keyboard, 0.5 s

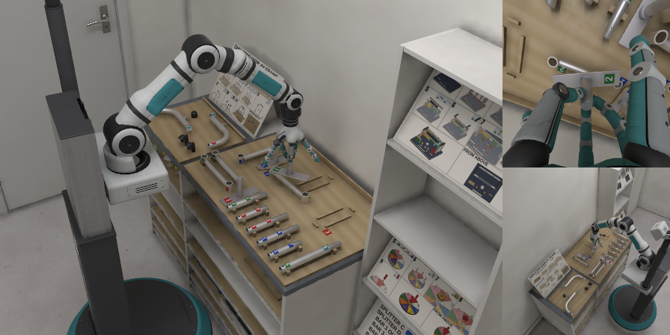R 157 1320 1805, 3 100 -3, -5 3 100, 15, tips 0 -13 145, 95 -31 143, 10 13 146, -10 14 146, -100 -32 140. Base. Camera 1488, 0 60 80, 100 -1 0

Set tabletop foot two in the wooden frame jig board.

> d55 f1 w21 k3 q31 l1 x14 index -4 1 2
